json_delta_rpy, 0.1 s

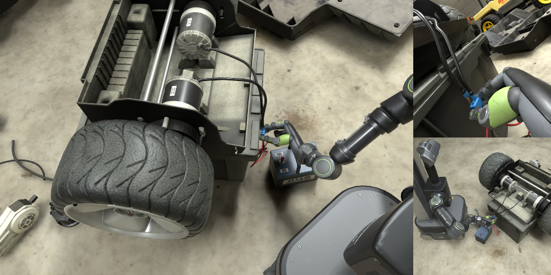R 491 -86 225, 75 61 -26, 63 -78 -4, 13, tips 16 30 113, 23 61 112, 7 58 114, -12 48 55, -26 46 51. Camera 172 295 1119, 42 -23 -88, -63 -77 -10

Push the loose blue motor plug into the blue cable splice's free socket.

{"arm": {"position": {"x": 0.2, "y": -0.1, "z": 1.8}, "grip": 0.00}}
